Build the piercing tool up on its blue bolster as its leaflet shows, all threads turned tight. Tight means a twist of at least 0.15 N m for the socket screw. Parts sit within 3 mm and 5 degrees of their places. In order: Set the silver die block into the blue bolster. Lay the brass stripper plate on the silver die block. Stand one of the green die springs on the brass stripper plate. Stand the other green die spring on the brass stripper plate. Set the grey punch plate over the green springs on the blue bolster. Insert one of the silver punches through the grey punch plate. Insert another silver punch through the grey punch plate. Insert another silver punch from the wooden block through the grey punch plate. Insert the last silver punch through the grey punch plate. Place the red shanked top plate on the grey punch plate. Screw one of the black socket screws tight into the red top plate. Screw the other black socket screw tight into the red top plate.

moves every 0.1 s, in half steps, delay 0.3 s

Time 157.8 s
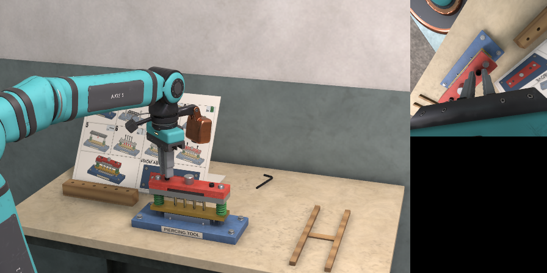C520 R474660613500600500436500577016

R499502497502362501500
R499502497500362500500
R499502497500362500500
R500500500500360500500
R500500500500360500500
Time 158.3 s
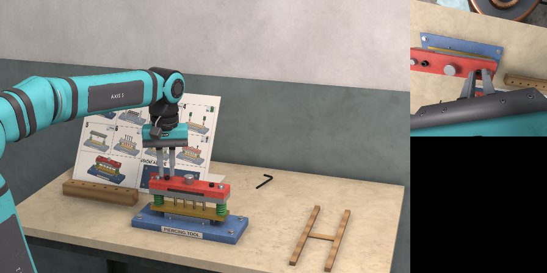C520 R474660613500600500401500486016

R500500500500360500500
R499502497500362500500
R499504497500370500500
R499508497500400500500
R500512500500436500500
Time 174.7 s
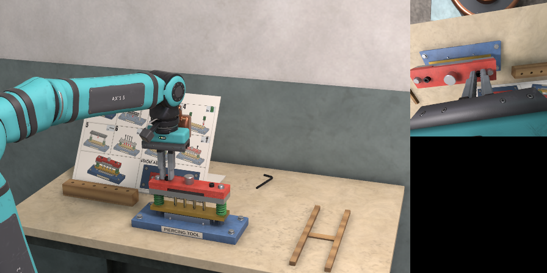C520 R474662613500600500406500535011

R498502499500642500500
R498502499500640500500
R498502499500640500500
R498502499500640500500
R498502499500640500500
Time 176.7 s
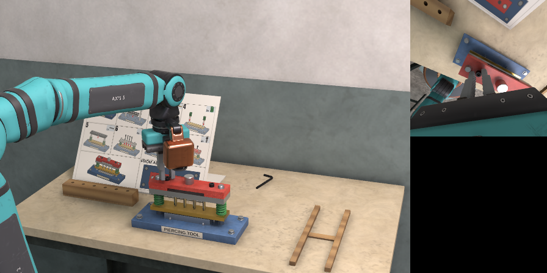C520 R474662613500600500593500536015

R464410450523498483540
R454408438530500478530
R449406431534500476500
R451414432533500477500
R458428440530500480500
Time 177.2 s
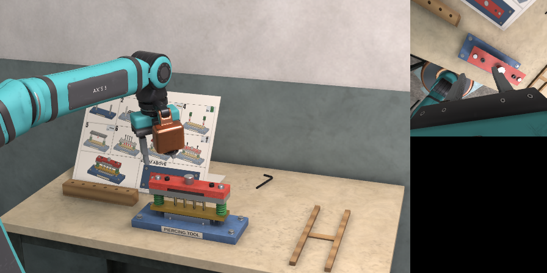C520 R469646607508599510593489536068

R468448455522502485500
R478466470515502490500
R487482482507500495500
R495494493504500497500
hold
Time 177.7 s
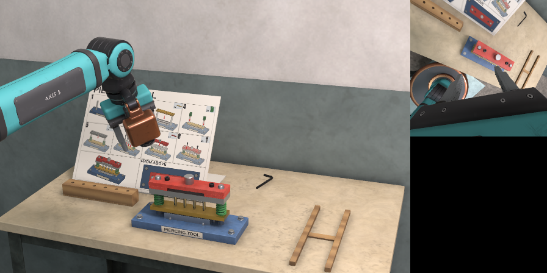C520 R460630594522593531590468531070

hold
hold
hold
hold
R502502501
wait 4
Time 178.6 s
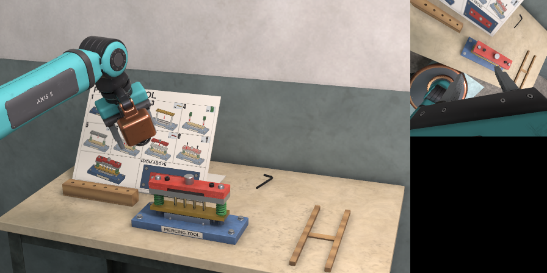C520 R459628593524591533589466530070

hold
hold
hold
hold
hold
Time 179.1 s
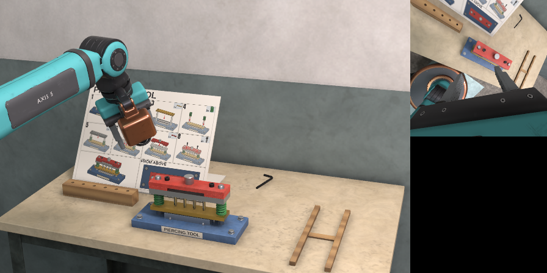C520 R459628593524591533589466530070

hold
hold
hold
hold
hold
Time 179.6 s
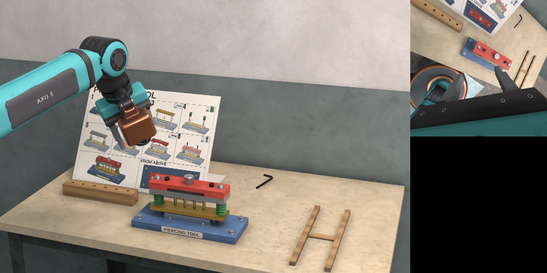C520 R459628593524591533589466530070

done
